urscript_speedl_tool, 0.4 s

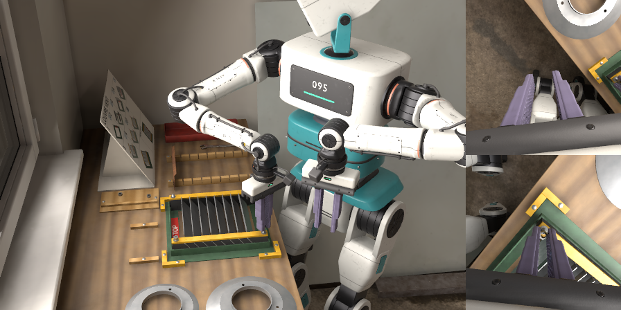R 81 1054 1347, 0 100 0, -77 0 -64, 12. L 226 917 1172, 0 100 1, -90 0 43, 31. Base. Camera 1135, 0 52 85, 100 1 0

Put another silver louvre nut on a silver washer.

speedl(in_tool([0.003, 0.000, 0.019, 0.00, 0.00, 0.00]), a=5) # right
rq_move(255) # right
speedl(in_tool([0.000, 0.000, 0.000, 0.00, 0.00, 0.00]), a=5) # left
rq_move(194) # left
set_base([0.000, 0.000, 0.000])
